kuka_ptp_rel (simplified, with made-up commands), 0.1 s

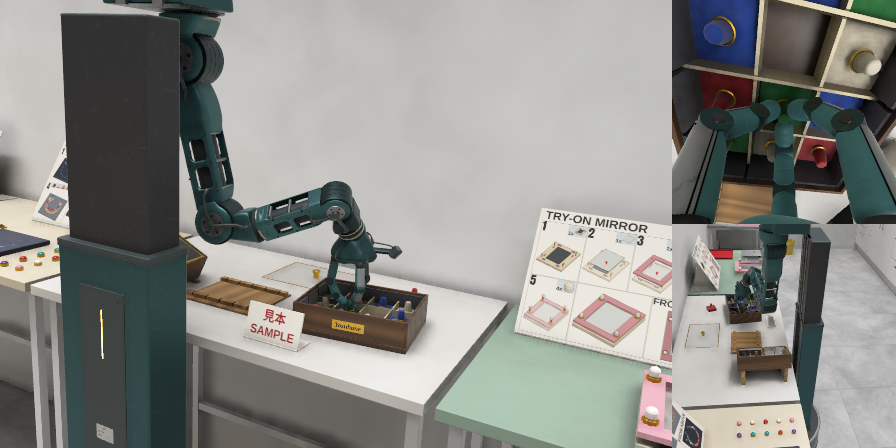R joints 77 6 107 35 -93 123, 218 -334 58, -1 0 -100, -98 21 1, 10, tips 0 -13 152, 11 6 152, -12 7 152. Torso joints 770. Base. Camera -971 -890 538, 87 44 -23, 46 -88 6

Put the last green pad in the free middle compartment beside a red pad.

PTP_REL {A1 0.00, A2 0.13, A3 0.60, A4 0.03, A5 -0.59, A6 0.42}
GRIP(12.4)
SET_thumb({thumb_x 0.0, thumb_y -1.2, thumb_z 0.2})
SET_index({index_x 1.7, index_y 1.2, index_z 0.4})
SET_middle({middle_x -1.8, middle_y 1.7, middle_z 0.4})
